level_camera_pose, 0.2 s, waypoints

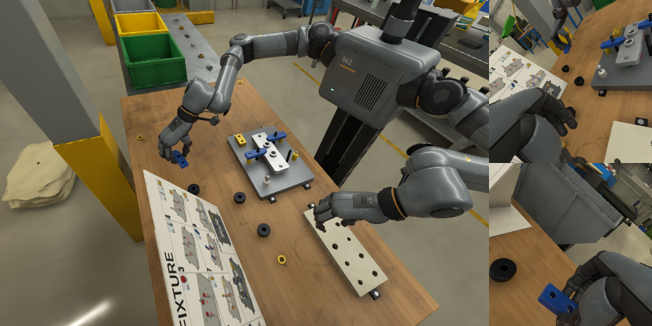R -180 554 483, -1 100 -1, -78 -1 -62, 21, tips 17 28 123, 25 65 125, 6 65 125, -14 62 121. L 260 491 245, -1 100 -1, 96 1 -27, 40, tips 17 -18 124, 26 -75 125, 6 -75 124, -15 -75 121. Base. Camera 626, 5 76 64, 100 -7 0
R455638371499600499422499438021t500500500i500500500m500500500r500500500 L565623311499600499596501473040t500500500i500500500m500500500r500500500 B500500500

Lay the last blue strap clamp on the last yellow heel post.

R467635372499600499432499426006t502518494i499489497m500495498r500498499
